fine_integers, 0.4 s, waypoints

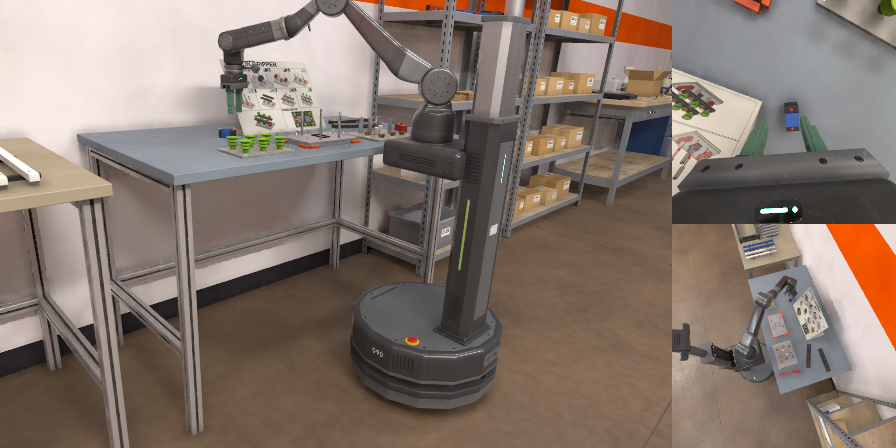R 620 415 951, 0 0 -100, -45 89 0, 46. Base. Camera -880 1415 1153, 66 -68 -33, -70 -71 5
61985,41531,95102,7290,-30527,26,4561,0,0,0

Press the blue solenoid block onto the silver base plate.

63538,44156,91427,7548,-30541,20,4561,24,15,-3
